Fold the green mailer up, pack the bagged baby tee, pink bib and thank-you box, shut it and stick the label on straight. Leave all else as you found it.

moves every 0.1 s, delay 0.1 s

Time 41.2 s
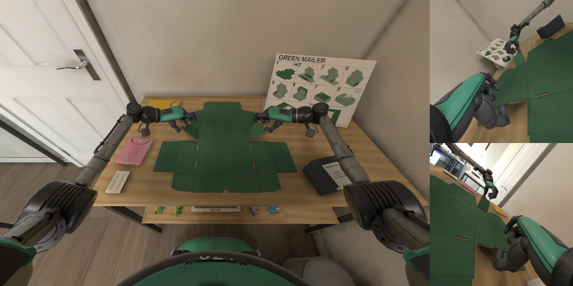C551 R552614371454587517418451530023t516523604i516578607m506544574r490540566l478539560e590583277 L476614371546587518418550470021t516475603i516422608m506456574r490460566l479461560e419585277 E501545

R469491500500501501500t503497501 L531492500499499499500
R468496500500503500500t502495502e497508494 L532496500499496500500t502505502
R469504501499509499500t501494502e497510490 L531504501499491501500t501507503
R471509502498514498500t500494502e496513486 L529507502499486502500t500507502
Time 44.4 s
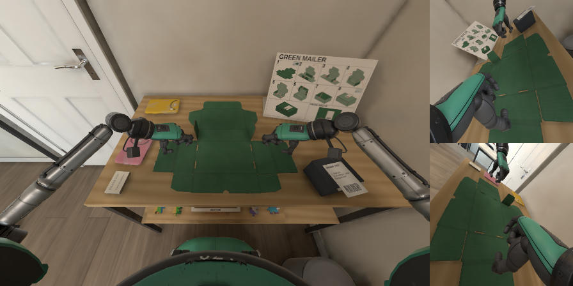C551 R560613329488599506409486539030t515516607i516578607m506544574r490540566l478539560e617577242 L469613330513599506408514463030t516484607i516422608m506456574r490460566l479461560e393579252 E501545

R506518457498496496500 L494518458497504504500
R504524466498497497500 L495524467498503503500
R502531480 L497532481499502502500
R501535493499499499500 L499535493
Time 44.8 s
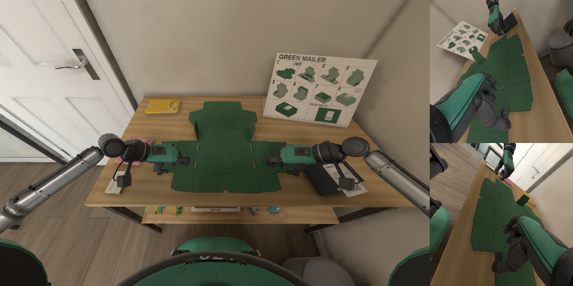C551 R562623315491600503407491535030t515516607i516578607m506544574r490540566l478539560e620573231 L467623316508600504406509467030t516484607i516422608m506456574r490460566l479461560e388576243 E501545

R500532500 L500532500
R500525501 L500524501
R500514500 L500513500
hold
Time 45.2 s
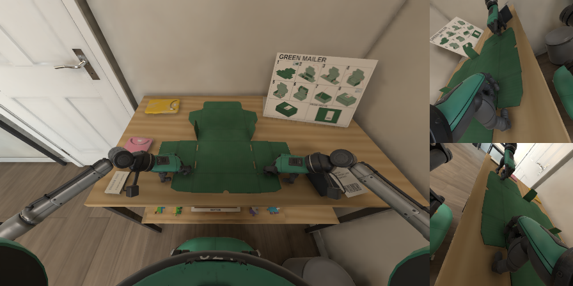C551 R562632315492600503407491535029t515517606i516578607m506544574r490540566l478539560e618577231 L467632316508600504406509467029t515483607i516422608m506456574r490460566l479461560e391579242 E501545

L500507500t501501500
Rt502498501
R499506500t502498501 L501507500
R495506499t502498501 L504506499t502502501
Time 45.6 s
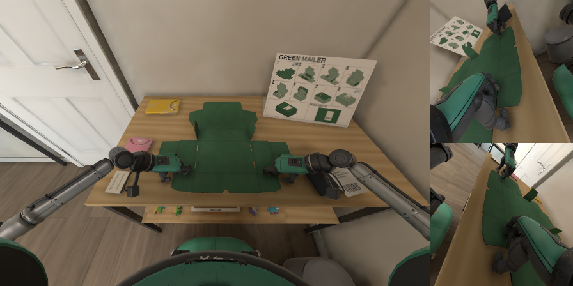C551 R562632315493600503407492535029t515517607i516578607m506544574r490540566l478539560e618577231 L467632316507600504406508467029t515483606i516422608m506456574r490460566l479461560e391579242 E501545

R490505498 L508505498
R486504498 L511504498t502502501
R487503498500500503500t503499500 L511503498500500497500
R492499498502500509500t503500500 L507499498502500491500t503501500
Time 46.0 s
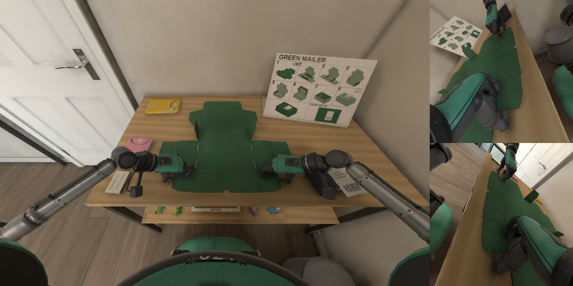C551 R559632315493600504407492535032t514514608i516578607m506544574r490540566l478539560e617577231 L470631316507600504406508467032t514486608i516422608m506456574r490460566l479461560e391580243 E501545

R495496497505500516500t504502499 L504495497504500484500t504499500e497499481
R498492497507500519500 L502492497505499481500t505497499
R498489497507500519500t505504498 L502489498506499481500t506496499
R496483498506500519500t505505498 L504483498506499482500t505494497
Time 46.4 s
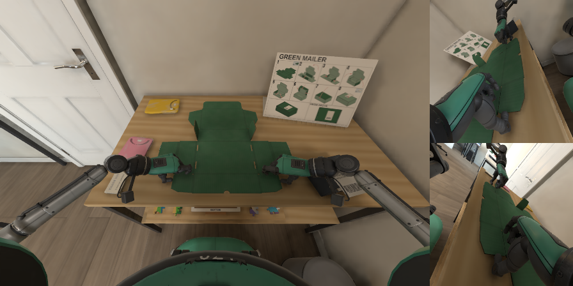C551 R558628314470595512411468532034t515512608i516578607m506544574r490540566l478539560e615580224 L470628315530595511411532468035t515489609i516422608m506456574r490460566l479461560e390579234 E501545

R493478498505501517500t504506497 L508478498505500483500t505493497
R487476498504501512500t504507497 L514475498504500487500t504492496
R480476499502500508500t504507497e498501497 L521475498502499492500t504492496
R473480499t504506498 L528479499500499495500t504493497
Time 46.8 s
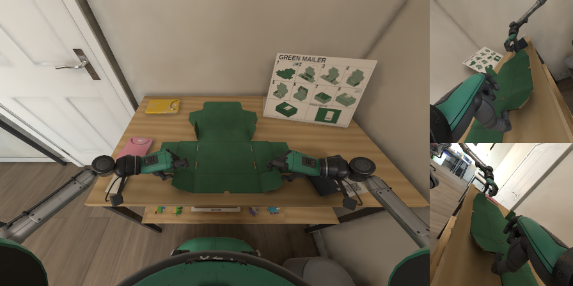C551 R555617315455588518418452529028t516518606i516578607m506544574r490540566l478539560e613582221 L473616316545588517417548471028t516483606i516422608m506456574r490460566l479461560e390579231 E501545

R470487500 L532486500t504497498
R469492501499502502500t502499500 L532492500500498498500
R468496501499504501500t502496501 L532497500500496499500t502504501
R468504501499509499500t500493502 L532504501499491501500t501506502
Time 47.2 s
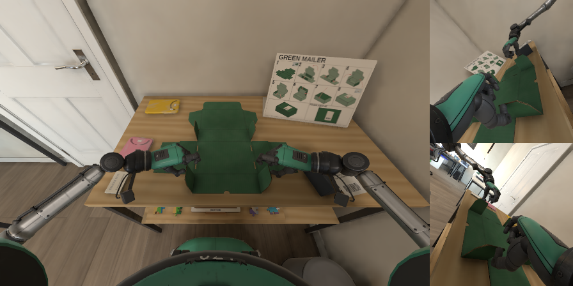C551 R543612314455587517419451532024t519522605i516578607m506544574r490540566l478539560e613582223 L485612315545587518419549468024t519478605i516422608m506456574r490460566l479461560e392582235 E501545

R470509503499514498500t499494502 L530507503499487502500t499506502
R474511503499517497500t498496501 L527510502499484503500t498505501
R476514503498518496500t498497501 L524514502498482504500t498504501
R478517503496517495500e477522493 L521517503497482505500t498503500
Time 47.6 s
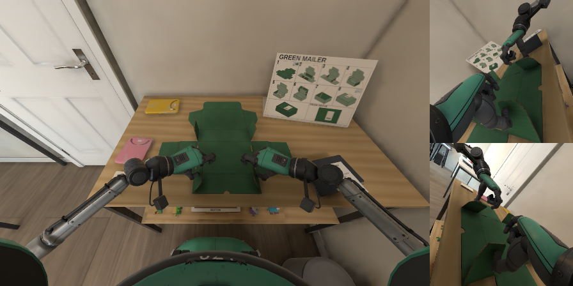C551 R531618316464590524426457551030t517516607i516578607m506544574r490540566l478539560e611584222 L497617316537590524425544450030t518484607i516422608m506456574r490460566l479461560e403592234 E501545

R481520504496517495500e463531488 L518521504496482506500
R485525504495518494500t499499500 L515525503495483507500
R490523503494515493500t499500500 L510524502494485507500t499500499
R501500501496505495500 L499501501496495504500
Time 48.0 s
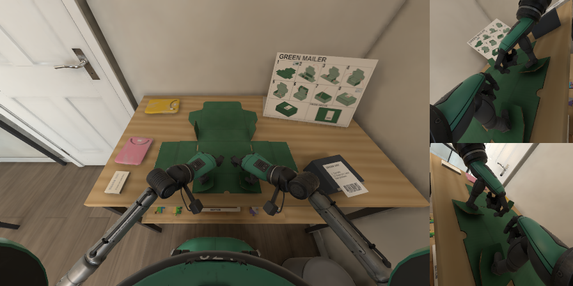C551 R525627317478594524437467570032t516514607i516578607m506544574r490540566l478539560e594596218 L503626318522595524436533430031t516485607i516422608m506456574r490460566l479461560e423603226 E501545

R512476498499493498500t500501499 L487476500499506502500e485495512
R522468498501487501500 L477468500501513500500e465486517
R528471498501485502500 L472471498501515499500t501500500
R531472497501485501500 L468472497500515499500
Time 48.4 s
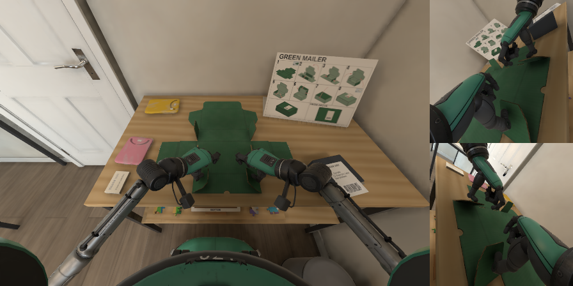C551 R533616316475595521427468560030t516516607i516578607m506544574r490540566l478539560e607587222 L494615317524595521427532440030t516485607i516422608m506456574r490460566l479461560e411597232 E501545

R530473497500487500500e528471506 L469473498500513499500t500499500
R519483498500491501500e514484502 L480482499500509499500
R507494499
hold
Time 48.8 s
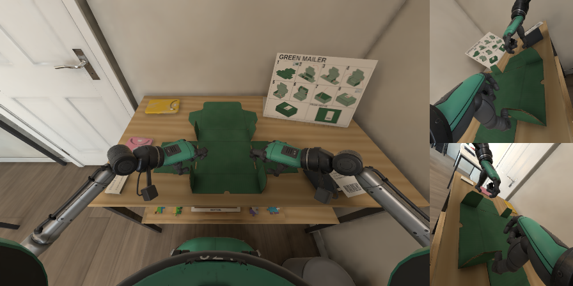C551 R542609315472594518420467550030t516516607i516578607m506544574r490540566l478539560e615580224 L486608316528594518420533450030t516484607i516422608m506456574r490460566l479461560e400590235 E501545

L500500500
hold
hold
hold
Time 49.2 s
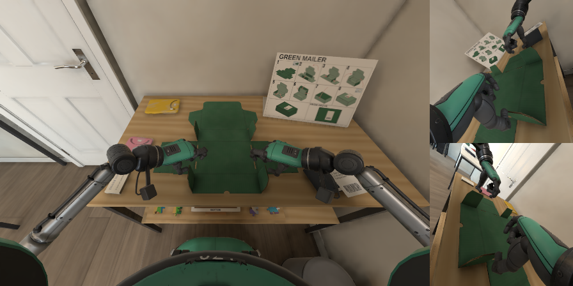C551 R542609315472594517420467550030t516516607i516578607m506544574r490540566l478539560e615580224 L486608316528594517420533450030t516484607i516422608m506456574r490460566l479461560e400590235 E501545

R517499509499495496500 L509498512500504500500
R534498518497490493500 L518497525500509499500
R541498523497488493500 L522501530501511499500
R540500523497488493500 L520507529501511499500
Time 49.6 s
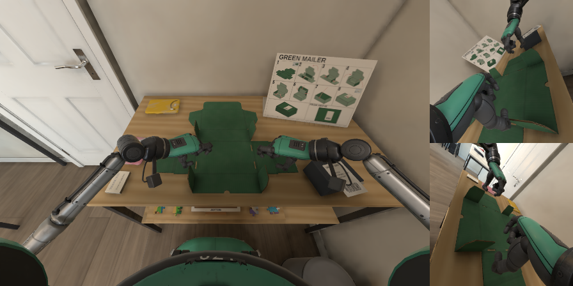C551 R553608321478597512412475541030t516516607i516578607m506544574r490540566l478539560e618576232 L492608324530594515415534459030t516484607i516422608m506456574r490460566l479461560e405592247 E501545

R537504521497489493500 L517514526500510500500
R535509521498490494500 L515519525500509500500
R532517522498492495500 L515523525500509499500
R530523524498493495500 L514524524500509499500
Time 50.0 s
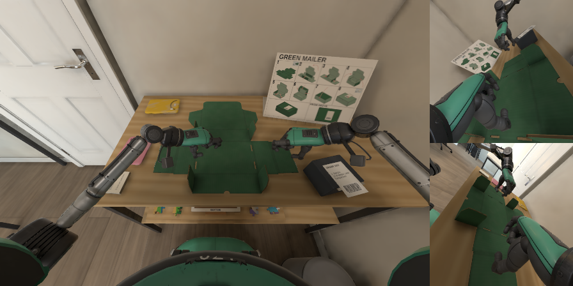C551 R570613331485599505405484529030t516516607i516578607m506544574r490540566l478539560e618575244 L500616336533594510410534472030t516484607i516422608m506456574r490460566l479461560e414593260 E501545

R528528525498494496500 L512523520501507500500
R526530524499495496500 L508521515501505500500
R520529518500496497500 L504519507
R513527512500497497500 L501517502
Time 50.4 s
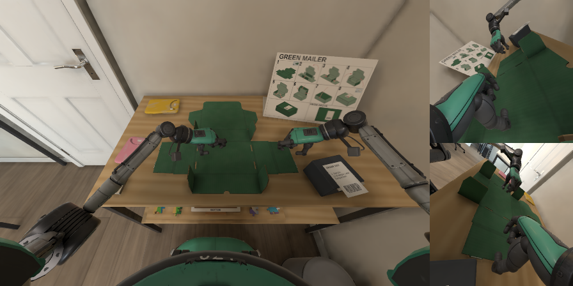C551 R581625340490599502403489521030t516516607i516578607m506544574r490540566l478539560e612578255 L503625342534594507408534480030t516484607i516422608m506456574r490460566l479461560e421594266 E501545

R506525506 L500517499
R502521502 L499516500
R501512500 L499513499
R500508500
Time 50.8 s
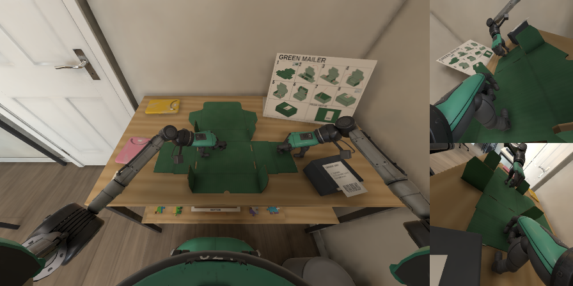C551 R583632343492600502402491520029t515517606i516578607m506544574r490540566l478539560e610580259 L504629343533594508408534480029t515483607i516422608m506456574r490460566l479461560e423595267 E501545

Lt501502500
Rt501499501
Rt501498501 L500511500499501498500
R497506500 L500511500t502502501
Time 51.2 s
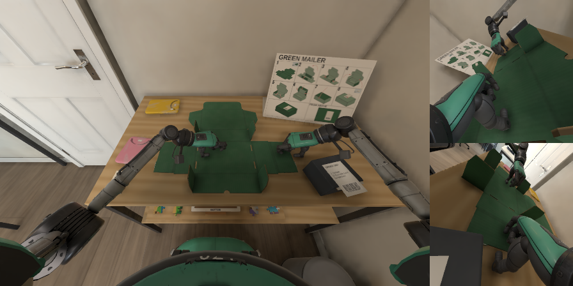C551 R583632343493600503402492520029t516517607i516578607m506544574r490540566l478539560e610579259 L504629343531595508408532480029t515483607i516422608m506456574r490460566l479461560e422594267 E501545

R494506500
R492505501 Lt502503501
R490505501t502499500
R490504500
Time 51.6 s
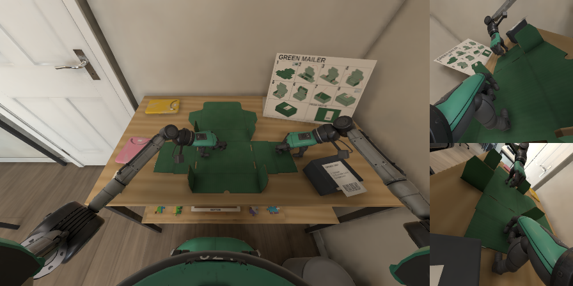C551 R581632343493600502402492520030t516515607i516578607m506544574r490540566l478539560e610580259 L503629343531595508408532480029t516483607i516422608m506456574r490460566l479461560e422594267 E501545

R492503500499500503500
R495499500501500509500t502501500 Lt501503500
R497495500502500514500
R498492500503501517500t502503499
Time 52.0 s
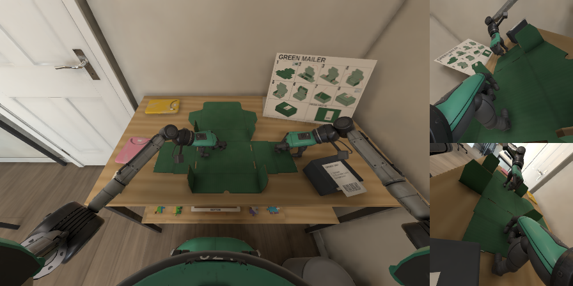C551 R580631342483598504404482520033t515513608i516578607m506544574r490540566l478539560e609581257 L503629343532595508408533480030t516484607i516422608m506456574r490460566l479461560e422594267 E501545

R498489500503501518500
R497485500503500518500t502504498
R495482500503500517500t502505498
R491480500502500513500t502505498
